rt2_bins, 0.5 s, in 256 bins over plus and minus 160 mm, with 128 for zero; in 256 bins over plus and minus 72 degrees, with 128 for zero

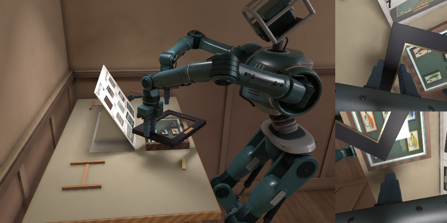R 454 -186 122, 0 1 -100, 100 -1 0, 0. L 555 92 105, 4 0 -100, -64 -77 -3, 29. Base. Camera 619 1137 648, -12 -91 -40, -99 12 2

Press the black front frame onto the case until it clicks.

0 128 128 128 128 128 128 254 107 117 126 128 128 164 252 128 128 128
